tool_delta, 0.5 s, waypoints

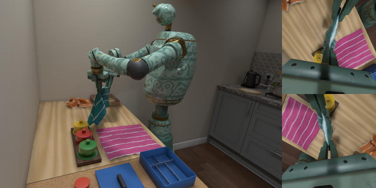R -187 285 1071, -12 96 -23, -95 -4 32, 9. L -221 287 975, 5 96 27, 95 4 -32, 2. Base. Camera 537, 3 28 96, 99 -10 0

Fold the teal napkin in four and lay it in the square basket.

R494528500503500491496 L511475509502500488498 B500500500
